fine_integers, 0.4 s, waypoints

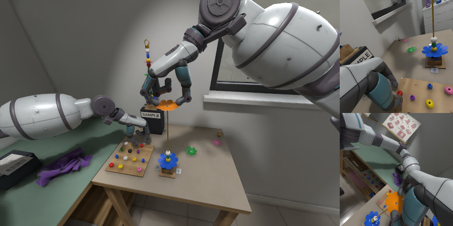R 569 76 1120, 0 1 -100, -26 96 1, 30, tips 23 24 138, 24 92 139, 9 56 79. L 670 240 847, -11 -9 -99, -65 76 0, 13, tips 21 -35 153, 23 -82 155, 9 -55 93. Base. Head 10 30. Camera 263 15 1270, 85 15 -50, 17 -99 0
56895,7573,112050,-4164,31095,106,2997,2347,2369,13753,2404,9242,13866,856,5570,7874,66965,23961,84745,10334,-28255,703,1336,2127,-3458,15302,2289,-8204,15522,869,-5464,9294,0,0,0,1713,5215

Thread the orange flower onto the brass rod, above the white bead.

56853,7589,111066,-4104,31092,110,1515,2437,2946,13659,2464,8661,13748,858,5491,7936,66968,23978,84734,10333,-28253,703,1324,2109,-3451,15299,2282,-8192,15517,841,-5460,9243,4,-7,1,1712,5221
